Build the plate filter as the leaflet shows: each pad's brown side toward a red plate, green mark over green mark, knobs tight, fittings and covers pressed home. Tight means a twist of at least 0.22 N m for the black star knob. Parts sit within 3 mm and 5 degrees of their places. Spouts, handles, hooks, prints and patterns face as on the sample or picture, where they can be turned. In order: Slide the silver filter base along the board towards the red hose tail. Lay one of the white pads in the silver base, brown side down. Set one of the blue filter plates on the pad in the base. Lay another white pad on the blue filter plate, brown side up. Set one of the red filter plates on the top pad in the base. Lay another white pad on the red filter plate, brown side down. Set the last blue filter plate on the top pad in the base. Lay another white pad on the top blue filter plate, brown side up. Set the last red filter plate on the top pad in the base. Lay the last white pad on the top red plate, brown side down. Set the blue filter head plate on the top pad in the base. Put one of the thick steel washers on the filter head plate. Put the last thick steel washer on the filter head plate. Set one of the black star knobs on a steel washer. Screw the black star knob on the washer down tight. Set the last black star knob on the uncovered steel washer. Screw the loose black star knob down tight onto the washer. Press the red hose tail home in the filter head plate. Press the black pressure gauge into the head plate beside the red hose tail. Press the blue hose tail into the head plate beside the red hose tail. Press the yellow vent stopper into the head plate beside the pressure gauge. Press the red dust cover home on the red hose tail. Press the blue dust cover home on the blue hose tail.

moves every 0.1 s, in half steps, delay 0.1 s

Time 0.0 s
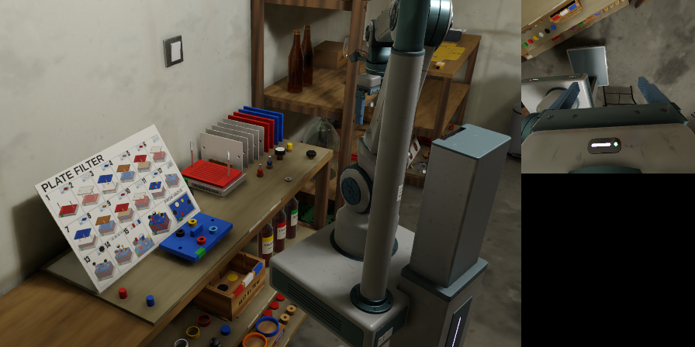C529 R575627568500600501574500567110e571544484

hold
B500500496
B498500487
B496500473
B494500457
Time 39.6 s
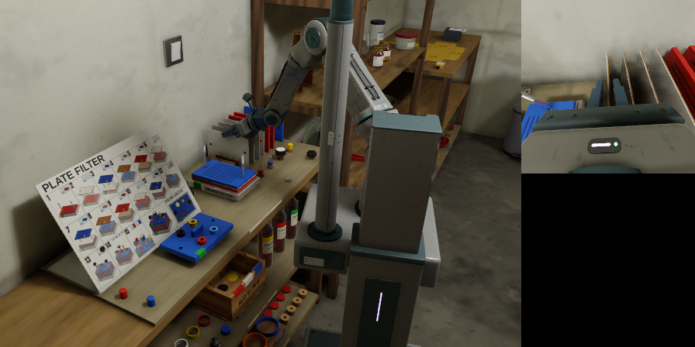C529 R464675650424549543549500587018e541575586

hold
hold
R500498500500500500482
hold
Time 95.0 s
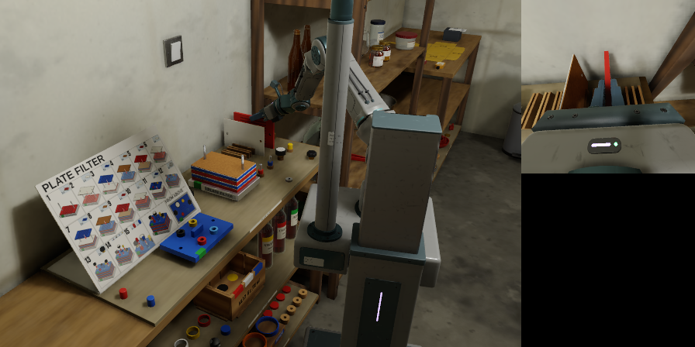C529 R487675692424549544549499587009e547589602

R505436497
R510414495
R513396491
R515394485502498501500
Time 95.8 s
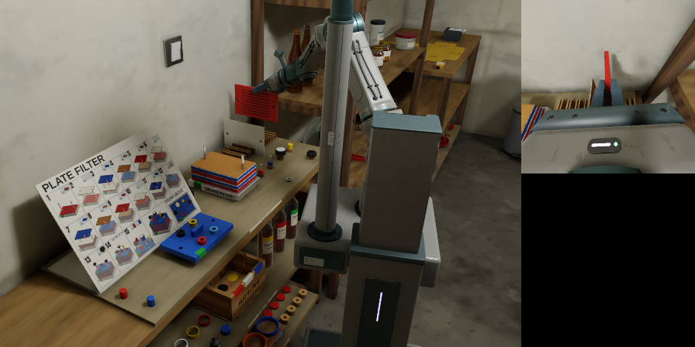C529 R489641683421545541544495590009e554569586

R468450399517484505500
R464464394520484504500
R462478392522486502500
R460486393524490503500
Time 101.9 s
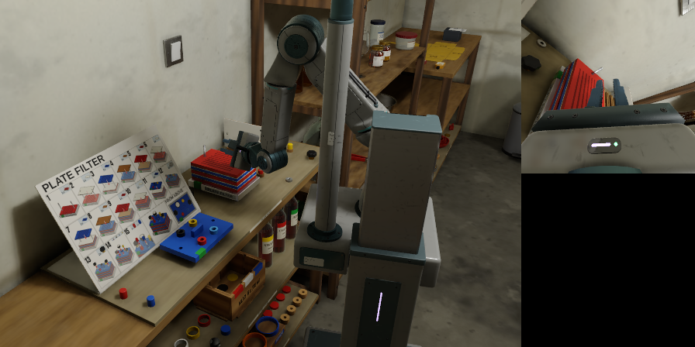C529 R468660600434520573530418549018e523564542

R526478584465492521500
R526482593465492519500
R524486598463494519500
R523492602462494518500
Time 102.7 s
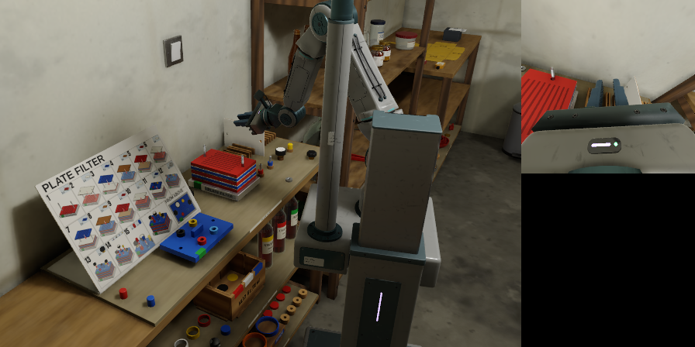C529 R476656640424534555541460582018e544561568

R514514612462504510500
R512520612462506508500
R511526607464506509500
R505534591467508505500e516550567
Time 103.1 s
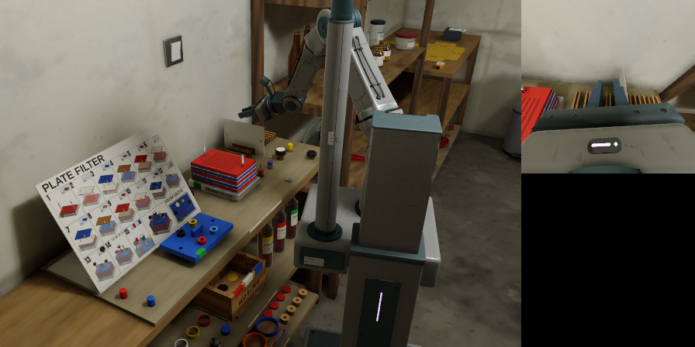C529 R479659663423543548545484588018e550568583

R500538573472508504500e507548556
R494534544480506503500
R497524526487504502500
R498512508
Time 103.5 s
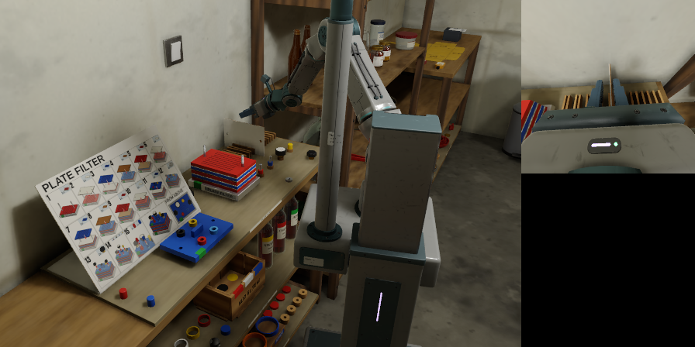C529 R479666674424549544549499587018e551576592

R499502502
hold
hold
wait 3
R498508501
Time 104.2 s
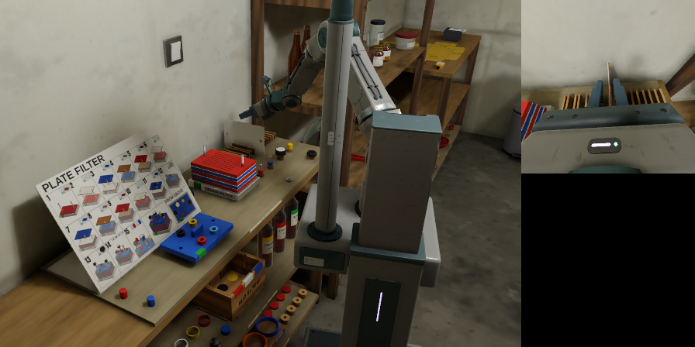C529 R478666674424549544550499587018e551576593

R497518503
R496534505
R499540504
R499538502
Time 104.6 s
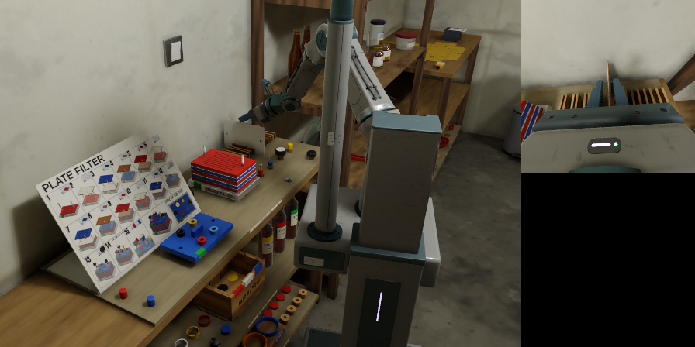C529 R478672675424549543550499587018e549580595

R500528500
R500514500
hold
hold
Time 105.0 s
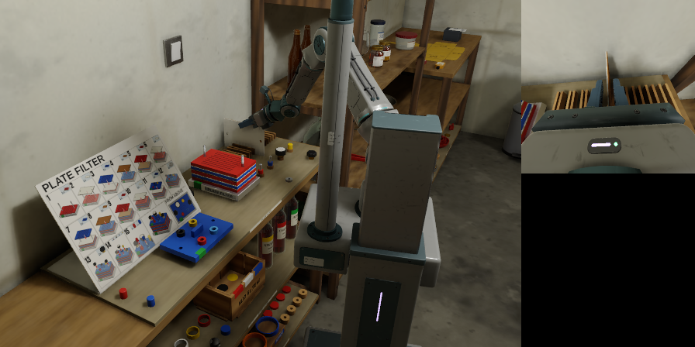C529 R478676675424549544550499587018e548582597

R501500498500500500482
hold
hold
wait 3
R500484500
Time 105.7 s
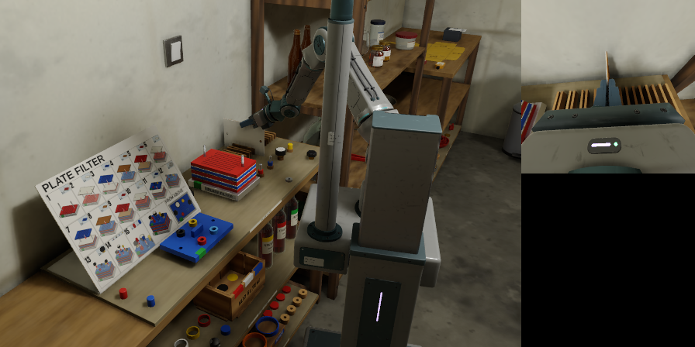C529 R478676675424549544550499587003e548582597

R500466500
R504432499
R510410495
R515398492e527442456
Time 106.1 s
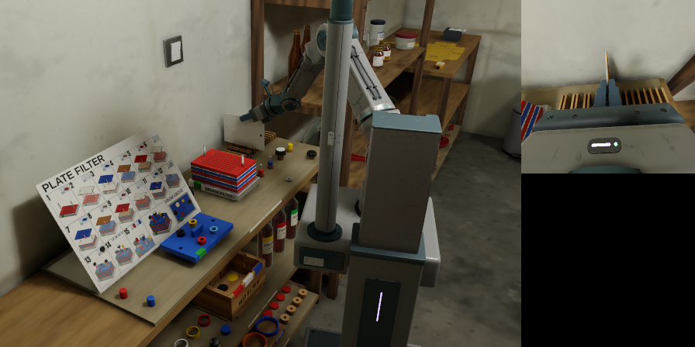C529 R479664675424549544550499587003e552575593

R514406487497500503500e525448455
R511420482491500510500
R507434475485502516500
R503446461479502523500
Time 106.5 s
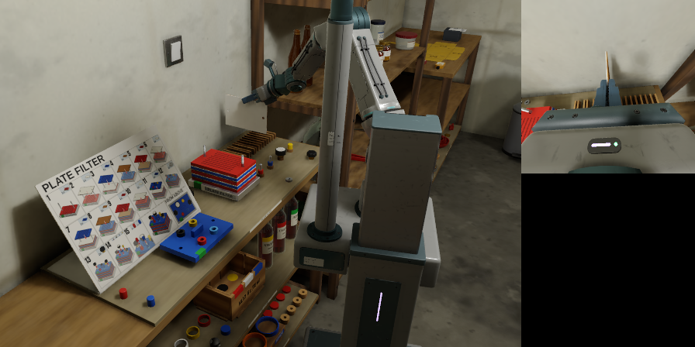C529 R481648671422547542550507586003e557566585

R496454447474504526500
R493466438470502527500
R492478433469502529500
R490490435467500528500
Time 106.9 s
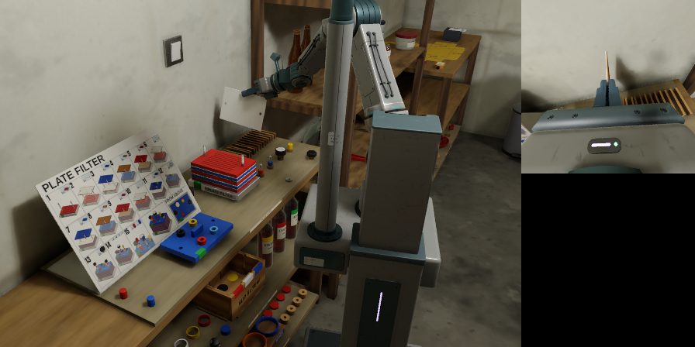C529 R480641659415539535548532581003e562562580

R488498434468500526500
R486502432468498524500
R486508432466498524500
R486514434464496523500
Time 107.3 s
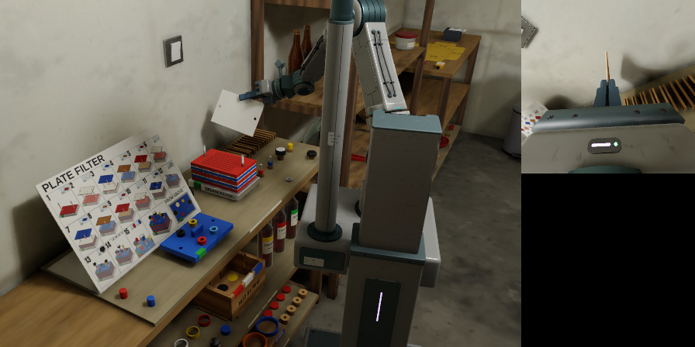C529 R478641646409531526540558571003e564560579

R483520435464496523500
R485524435465496521500e492512514
R483526437465496519500
R482530439463494519500
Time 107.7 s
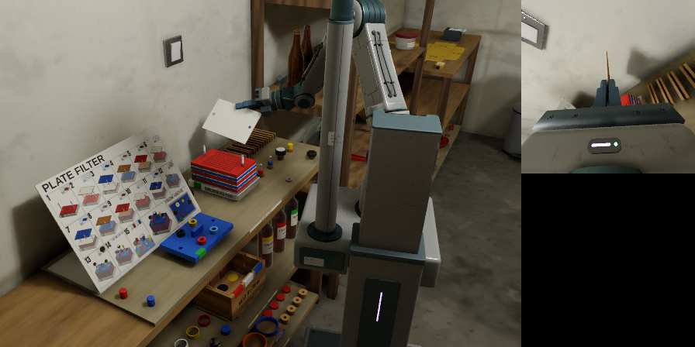C529 R475646633404523517529578555003e563562582

R483536441463494519500
R486544446462492516500
R485548450465492515500
R486552461465492513500
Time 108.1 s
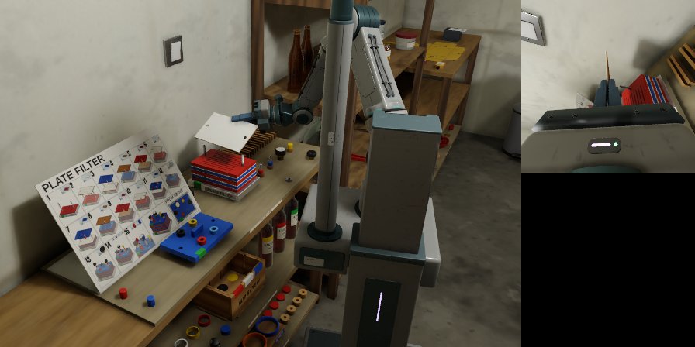C529 R471654622401515507516593534003e561569589

R488554470470492512500
R493544481477494508500
R495528488486496506500
R499512496
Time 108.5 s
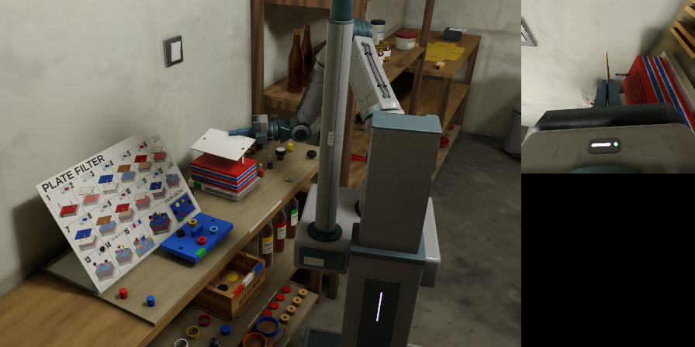C529 R469663618400509501509598519003e560578598

hold
hold
hold
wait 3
R498508501
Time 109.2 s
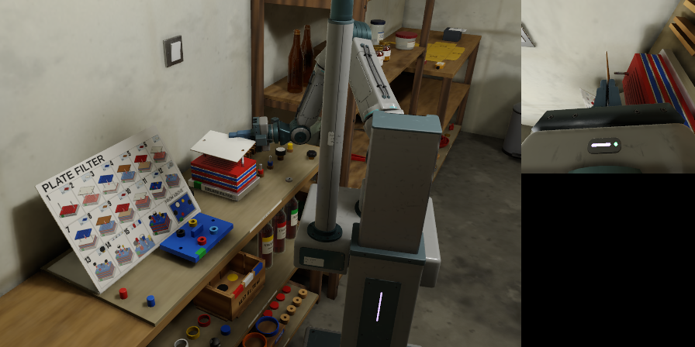C529 R469663618400509501509598518003e560579598

R498516501498500499500
R498524501
R500526500
R500530500
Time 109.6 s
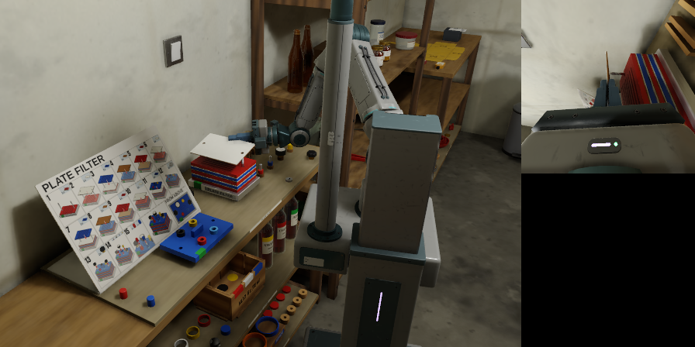C529 R469667618400509501509598517003e559582601

R500534500e485526515
R500530500
R498524499
R500512500
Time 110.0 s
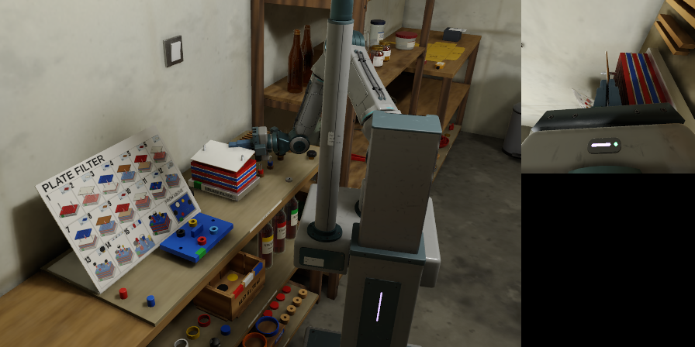C529 R469673618400509501509598517003e557587603

R502506501500500500510
hold
hold
hold
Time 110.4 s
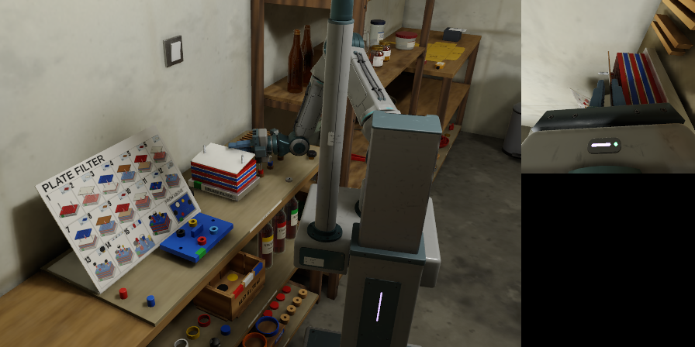C529 R469674618400509501509598517013e557587604

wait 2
R511496505
R523494513
R538492521
R540490520502500499500
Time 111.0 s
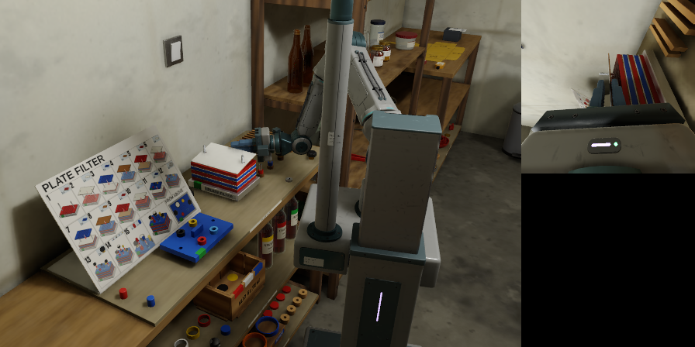C529 R473673620400509501509598517013e559586604

R528486512510502495500
R511480499519502491500
R499476489529502485500
R495474482534504483500
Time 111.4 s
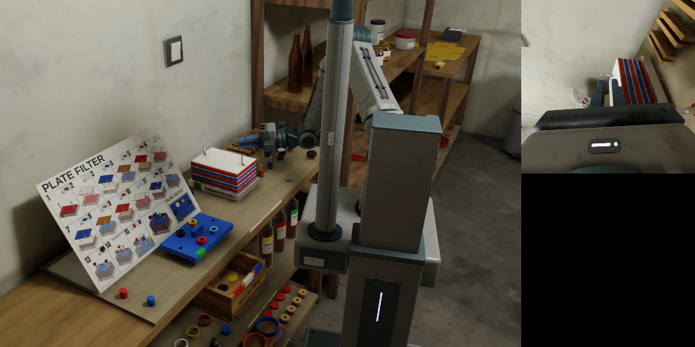C529 R476670621401515504515595529013e561580600

R492476477537504479500
R492480477537506479500
R492484477537506479500
R494488476537506479515
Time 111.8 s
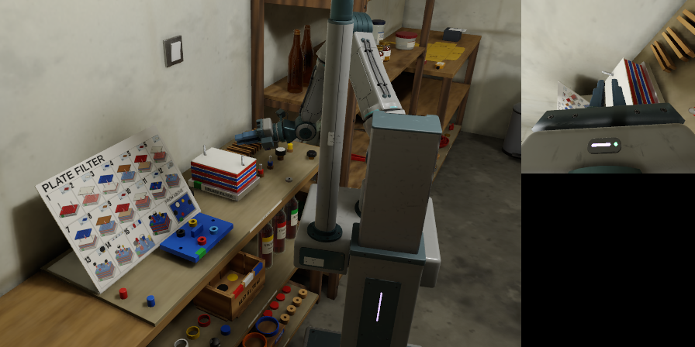C529 R475665617404526513529581550013e558570589

R495490474535504479500
R493492473535504479500
R491492473534504476500
R490494470534504474500
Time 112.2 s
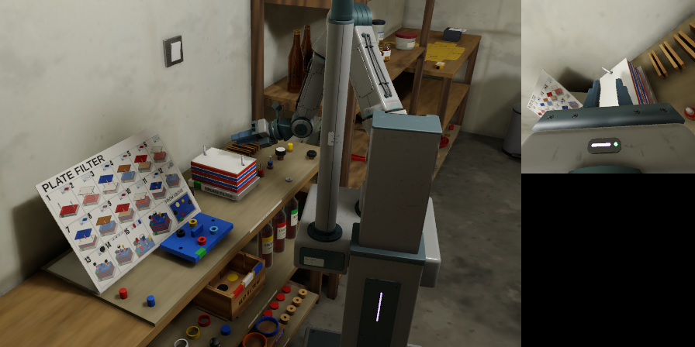C529 R473664611409535523541562567028e554562578

R493494467534502474500
R493496467532500474500
R491498464531498471500
R490500462531496471500
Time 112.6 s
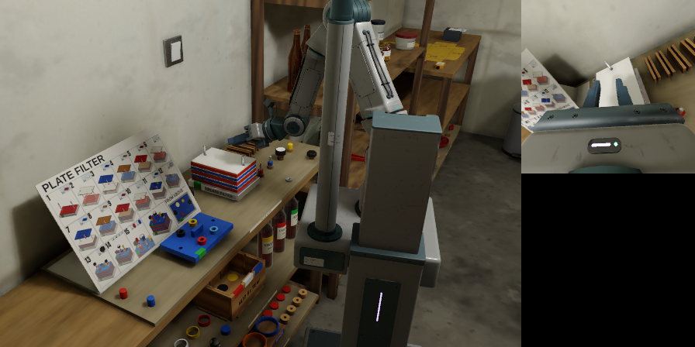C529 R472663604417545532550537578028e550557565

R489500457529494471500
R487500457528492468500
R487500452524490467500
R486502448522486467500
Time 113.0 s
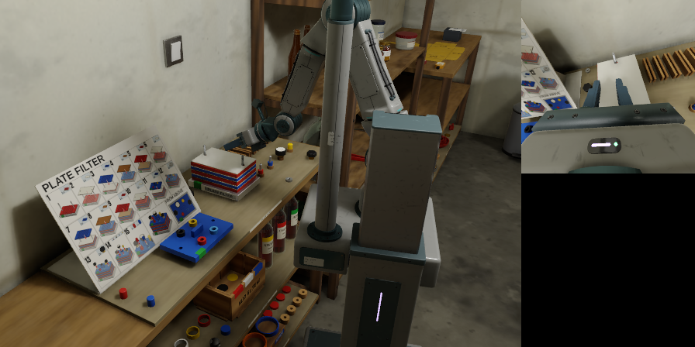C529 R469663596425555538551510586028e548553553

R485504444519482468500
R485506442518478468500
R484508439513476468500
R483508437509472469500
